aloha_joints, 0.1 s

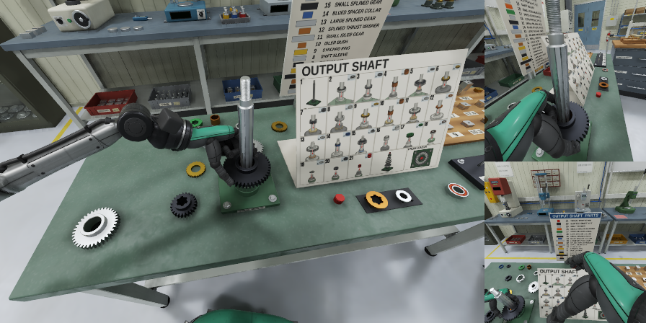R joints 125 69 -61 93 -71 86 -132, 503 -258 461, 0 61 -79, 100 0 0, 96, tips 15 -12 123, 21 106 124, 4 106 125, -13 107 122, -28 104 102. L joints 62 61 -53 123 90 -47 23, 456 48 110, -24 -52 -82, -81 57 -12, 49, tips 15 -4 124, 14 -92 125, 7 -45 63, -10 -43 56, -22 -42 51. Torso joints 155. Base. Camera 193 10 430, 66 9 -75, 11 -99 -3
[1.076, 1.062, -0.922, 2.141, 1.567, -0.813, 0.402, 0.51, 0.015, -0.004, 0.124, 0.014, -0.092, 0.125, 0.007, -0.045, 0.063, -0.010, -0.043, 0.056, -0.022, -0.042, 0.051, 2.174, 1.197, -1.066, 1.623, -1.235, 1.501, -2.311, 1.00, 0.015, -0.012, 0.123, 0.021, 0.106, 0.124, 0.004, 0.106, 0.125, -0.013, 0.107, 0.122, -0.028, 0.104, 0.102, 0.155, 0.000, 0.000, 0.000]

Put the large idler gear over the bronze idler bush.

[1.066, 1.066, -0.922, 2.140, 1.567, -0.802, 0.390, 0.35, 0.019, -0.049, 0.115, 0.019, -0.048, 0.118, 0.007, -0.045, 0.063, -0.010, -0.043, 0.056, -0.022, -0.042, 0.051, 2.174, 1.199, -1.066, 1.626, -1.234, 1.501, -2.310, 1.00, 0.015, -0.012, 0.123, 0.021, 0.106, 0.124, 0.004, 0.106, 0.125, -0.013, 0.107, 0.122, -0.028, 0.104, 0.102, 0.155, 0.000, 0.000, 0.000]
